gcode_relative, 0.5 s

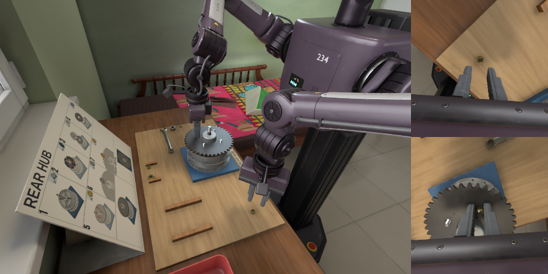R 456 -83 130, 0 0 -100, -29 -96 0, 14. L 371 187 72, 0 0 -100, 69 -72 0, 24. Base. Camera 633 459 552, -28 -74 -61, -94 34 2

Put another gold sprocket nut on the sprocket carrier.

T1 G91 G1 X-3.3 Y-2.8 Z-0.2 A0.0 B0.0 C-60.3 S23.6
